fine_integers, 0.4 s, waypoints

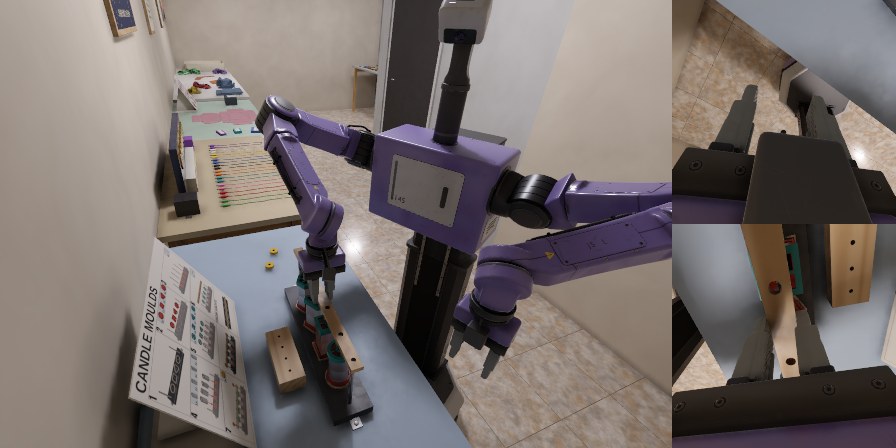R 450 -55 169, 0 0 -100, 89 -46 0, 25. L 399 280 187, 0 0 -100, -3 -100 0, 51. Base. Camera 872 341 718, -65 -55 -52, -66 75 3
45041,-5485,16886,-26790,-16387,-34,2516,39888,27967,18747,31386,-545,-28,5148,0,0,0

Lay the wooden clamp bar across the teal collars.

45108,-5582,15619,-26788,-16385,-85,10,39884,27952,18744,31387,-546,-28,5148,-14,0,2
